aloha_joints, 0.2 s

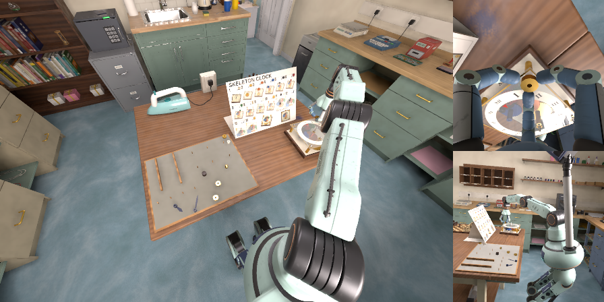R joints 51 66 29 7 79 114, 420 -550 83, -1 -1 -100, -97 -23 1, 27, tips 0 -22 132, 18 10 132, -18 11 132. Torso joints 222. Base. Head -24 55. Camera 41 181 679, 52 -23 -82, -41 -91 0
[0.891, 1.150, 0.505, 0.124, 1.381, 1.998, 0.19, 0.000, -0.022, 0.132, 0.018, 0.010, 0.132, -0.018, 0.011, 0.132, 0.222, 0.000, 0.000, 0.000, -0.420, 0.960]

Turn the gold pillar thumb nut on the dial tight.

[0.894, 1.152, 0.503, 0.131, 1.381, 1.514, 0.19, 0.000, -0.022, 0.132, 0.019, 0.010, 0.133, -0.019, 0.011, 0.132, 0.222, 0.000, 0.000, 0.000, -0.418, 0.958]
